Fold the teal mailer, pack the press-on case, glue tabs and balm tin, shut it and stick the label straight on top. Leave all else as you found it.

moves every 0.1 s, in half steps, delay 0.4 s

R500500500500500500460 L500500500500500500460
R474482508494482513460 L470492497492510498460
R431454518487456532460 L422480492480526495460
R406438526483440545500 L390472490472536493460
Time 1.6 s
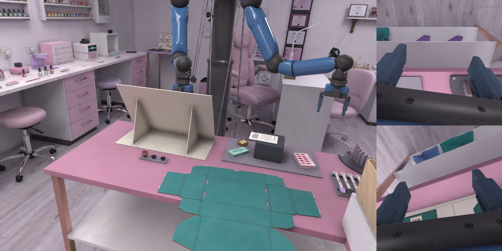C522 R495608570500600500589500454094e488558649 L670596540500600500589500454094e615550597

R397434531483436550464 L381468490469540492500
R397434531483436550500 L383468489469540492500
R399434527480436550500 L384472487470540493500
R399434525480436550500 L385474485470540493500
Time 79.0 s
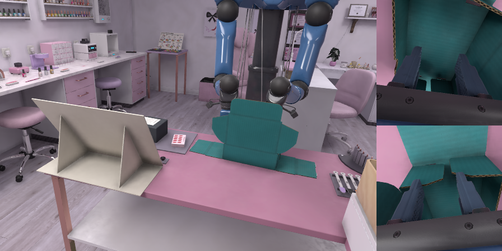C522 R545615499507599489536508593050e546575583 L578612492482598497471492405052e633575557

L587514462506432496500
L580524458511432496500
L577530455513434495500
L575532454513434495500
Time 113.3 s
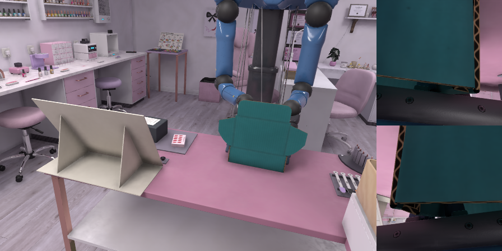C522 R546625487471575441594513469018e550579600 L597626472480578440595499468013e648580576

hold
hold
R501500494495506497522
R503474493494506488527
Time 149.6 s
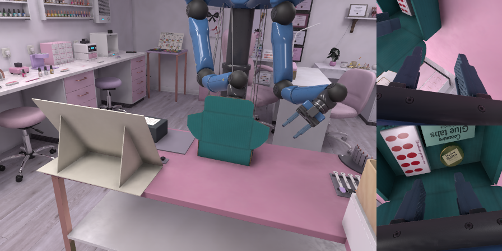C522 R542608494490595471595500468045e523570585 L600597484425564483563561452050e621576568

R460546528499500502500 L486472491554500539500
R480564515 L486470493557504538500
R493570506499502502460 L484470492557504538500
R500546500500502500460 L482470491556504536500
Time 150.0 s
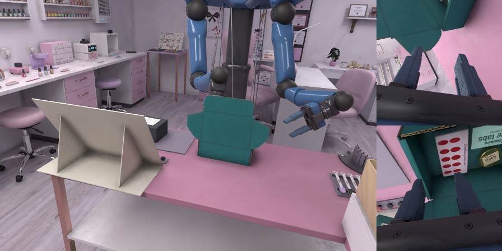C522 R525608507490594468595499468045e515576600 L597592480411544486545589490050e623574563

R502516501500500500460 L479470492557504529495
R499500502500500500460 L471470491560506518500
R499500502500500500472 L460470490561510507500
R500504500 L451472490563514497500
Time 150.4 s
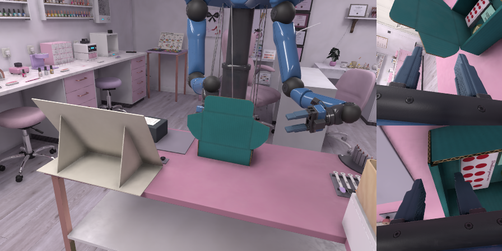C522 R520621511489594468595500468045e513578607 L594586478402518501518593531050e626569553

R500510500 L448472489565516489500
L447474486564518486500
L445474485564518486500
L445474485564518486500
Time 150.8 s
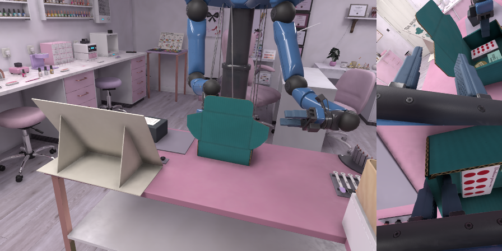C522 R520623511489594468595500468014e513578608 L589580476400502509507576565050e626566547

L451476488561516487500
L469484492537510491500
L490494498512502497500
L501500498
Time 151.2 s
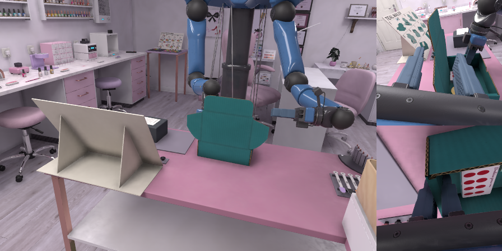C522 R520623511489594468595500468013e513578607 L576573474403502524524529593045e621560537

hold
hold
hold
hold
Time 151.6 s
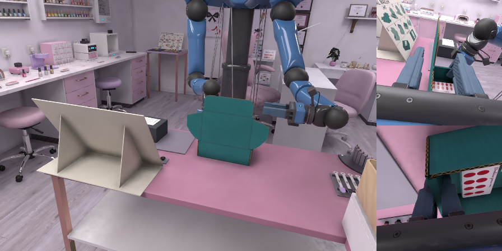C522 R520623511489594468595500468013e513578607 L569570472405500532532500595045e618555531

L499502497
hold
hold
hold
L477500507
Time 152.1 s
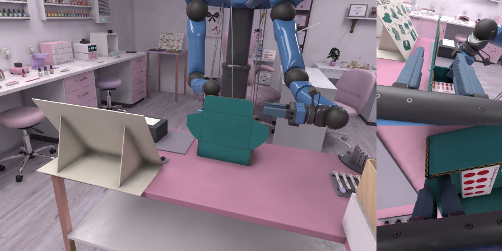C522 R520623511489594468595500468013e513578607 L569570472405500532532500595045e618555531

L452500513
L441502516
L446502516501500498460
L468500511501500498460
L490500502500500500460
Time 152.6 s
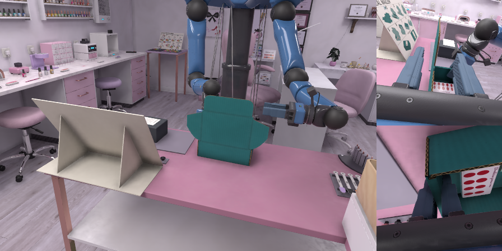C522 R520623511489594468595500468013e513578607 L567570473405500532532500595045e617556532

L501500498499500502460
L501500498500500500471
hold
hold
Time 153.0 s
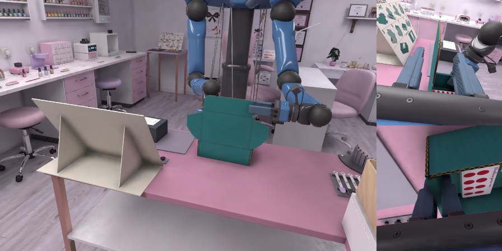C522 R520623511489594468595500468013e513578607 L557570476405501532532500595043e613560536

R500510500500500500500
hold
hold
hold
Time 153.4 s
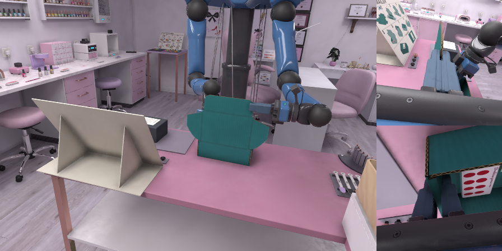C522 R520623511489594468595500468013e513578607 L557570476405500532532500595002e613560536

hold
L500502500495500502500
L503504508471500510500
L506506516445500518500
L506508520433500524500
L506512520429500524500
L507516519429500524500
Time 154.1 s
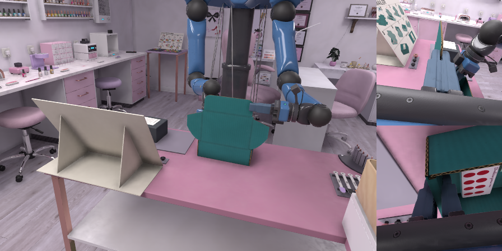C522 R520623511489594468595500468013e513578607 L557570477405500532532505595002e613560536

L506518516429500524500
L505522513429500524500
L504522511429500524500
L503524508429500524500
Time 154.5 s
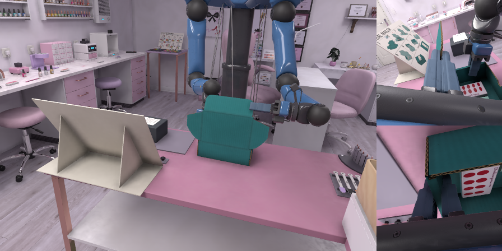C522 R520623511489594468595500468013e513578607 L558572481405501532527554580002e613563541

L502526505429500524500
L501526503429500524500
L500526500430500522500
L500526496430500522500
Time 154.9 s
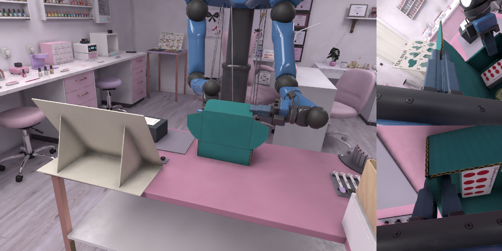C522 R520623511489594468595500468013e513578607 L559576485405500532514591540002e614566545

L497524492430500522500
L496524489432500523500
L496522489434500522500
L497514492458500513500
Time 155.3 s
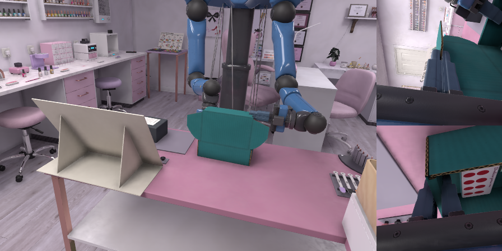C522 R520623511489594468595500468013e513578607 L560581485405500531496599488002e614566545

hold
hold
hold
L500500500498500499530
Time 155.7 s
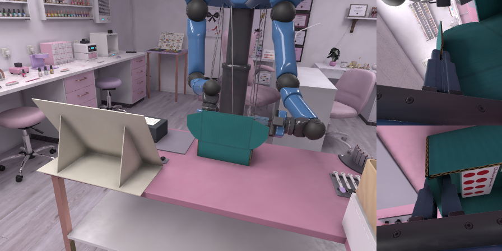C522 R520623511489594468595500468013e513578608 L559586484405500532481580444002e614563542

L505500498498500499540
L533504491494500499540
L565508484484498497540
L578516486469494492540
L574522493453492487540
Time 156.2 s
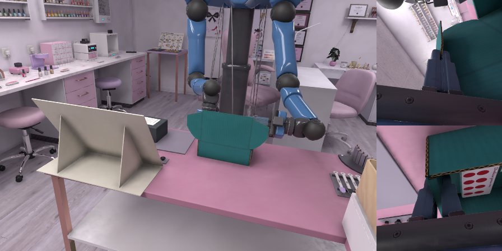C522 R520623511489594468595500468013e513578607 L559586484405500532481579442002e614563542

L564526500444490482540
L555530502440490478540
L536534495440496472540
L516536485446502465500
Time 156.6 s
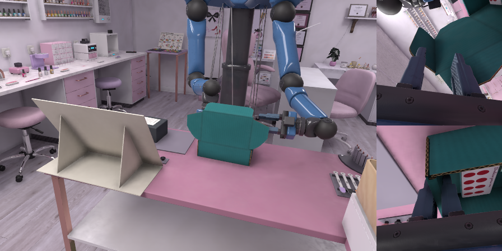C522 R520623511489594468595500468013e513578608 L571588481404507529484571431042e618563541

L492536479452506462500
L474536476457506460500
L462528486469504468500
L456518499480504482500
